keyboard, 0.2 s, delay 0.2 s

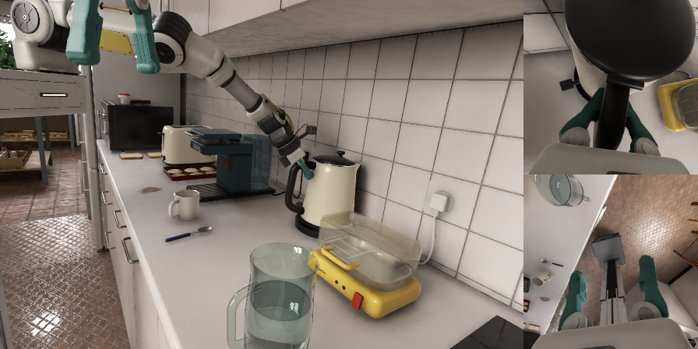R -133 -23 297, 0 100 0, -24 0 -97, 72. L 152 217 841, 63 77 9, 13 0 -99, 3. Camera 388, 2 26 96, 100 -7 0

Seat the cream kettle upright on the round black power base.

L> f5 w2 k1 j3 z28
